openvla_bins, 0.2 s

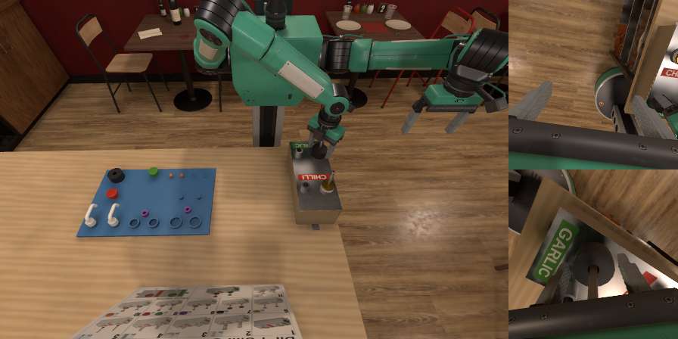R 233 -73 846, 0 61 79, 70 57 -44, 66. L 471 -111 642, 1 62 79, -100 0 1, 110. Base. Camera 758, -1 -62 -79

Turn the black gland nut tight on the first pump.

128 128 127 127 76 62 153 128 128 128 128 128 128 255 128 128 128
